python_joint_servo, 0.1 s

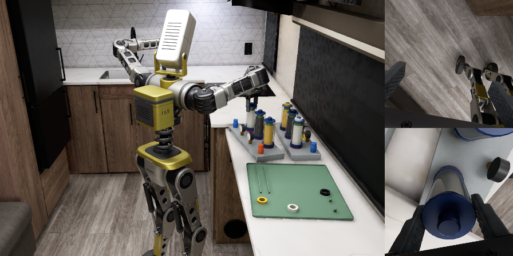R joints 103 14 -111 64 -70 80 132, 545 -77 169, 0 1 -100, -100 -8 0, 58. L joints -7 116 17 106 117 -91 22, 358 396 296, 0 0 -100, 0 -100 0, 110. Torso joints 480. Base. Camera -1020 -1314 862, 62 69 -38, 74 -67 -1
right.servo_j([1.804, 0.236, -1.935, 1.125, -1.223, 1.397, 2.306])
right.gripper.move(0.058)
left.servo_j([-0.124, 2.020, 0.302, 1.857, 2.043, -1.590, 0.389])
left.gripper.move(0.110)
torso.move(0.480)
base.move(0.000, 0.000, 0.000)

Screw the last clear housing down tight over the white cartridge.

right.servo_j([1.823, 0.233, -1.970, 1.128, -1.194, 1.377, 2.769])
right.gripper.move(0.056)
left.servo_j([-0.126, 2.022, 0.302, 1.857, 2.044, -1.589, 0.389])
